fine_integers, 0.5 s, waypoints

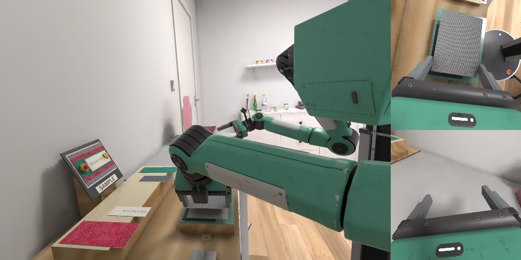R 288 -540 106, 94 -17 -28, -5 -92 38, 110. L 523 25 68, -20 -51 -84, -93 36 0, 99. Base. Camera 631 518 354, -18 -96 -19, -98 20 -7
28835,-53958,10563,22570,2673,16243,11000,52266,2537,6793,14850,-21720,4355,9886,0,0,0

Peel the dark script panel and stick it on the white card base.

28874,-53966,10472,22560,2672,16253,11000,52217,2458,6192,14817,-21740,4320,9800,-49,-77,-1
